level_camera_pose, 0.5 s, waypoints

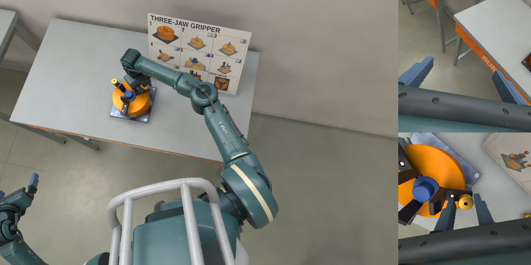R -239 963 466, 0 100 0, 78 0 63, 34. L -616 840 42, -36 67 65, 87 0 49, 110. Base. Camera 1079, -1 97 26, 100 1 0
R440741366500600500578500563034 L346710260464567565587500549110 B500500500

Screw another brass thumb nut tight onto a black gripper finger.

R440741367500600500483500599034 L346710261
